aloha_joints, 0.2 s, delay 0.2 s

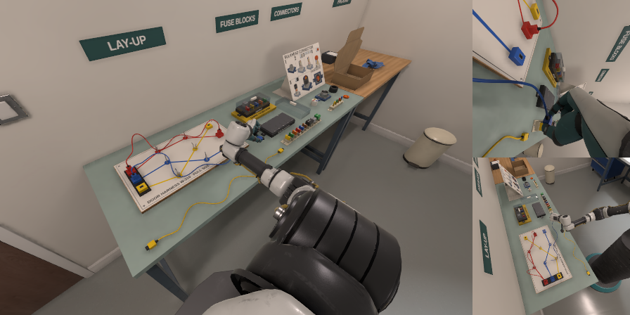R joints 8 42 79 -16 -76 24, 377 -667 114, -41 -58 -70, 78 -62 6, 5, tips 17 34 124, 16 62 125, 6 45 62, -10 42 56, -22 41 51. Torso joints 435. Base. Head -52 45. Camera 41 -70 680, 43 -55 -72, -79 -62 0
[0.145, 0.728, 1.379, -0.286, -1.321, 0.426, 0.05, 0.017, 0.034, 0.124, 0.016, 0.062, 0.125, 0.006, 0.045, 0.062, -0.010, 0.042, 0.056, -0.022, 0.041, 0.051, 0.435, 0.000, 0.000, 0.000, -0.908, 0.793]

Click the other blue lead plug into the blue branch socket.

[0.208, 0.766, 1.414, -0.176, -1.407, 0.775, 0.00, 0.021, 0.064, 0.111, 0.021, 0.034, 0.112, 0.006, 0.045, 0.062, -0.011, 0.042, 0.056, -0.022, 0.042, 0.051, 0.435, 0.000, 0.000, 0.000, -0.905, 0.793]
